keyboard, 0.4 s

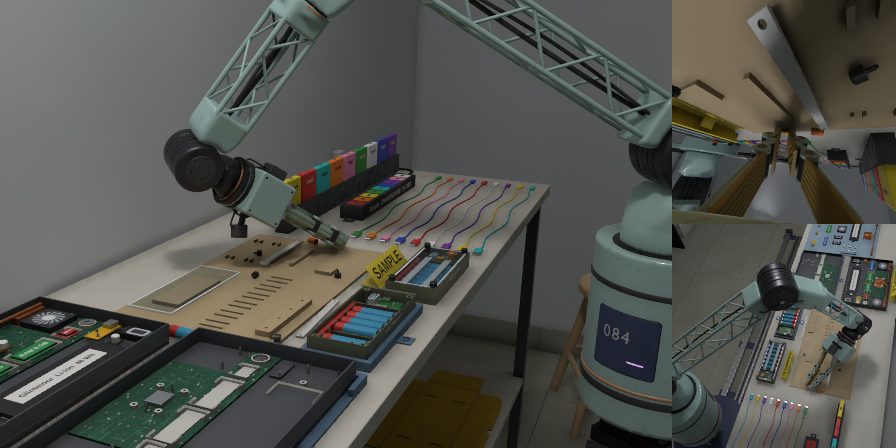R 4 447 1456, 70 53 47, -56 0 83, 13. Base. Camera 1299, 1 28 96, 100 -2 0

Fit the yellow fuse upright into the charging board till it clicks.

> d1 r8 w2 k5 j2 x6
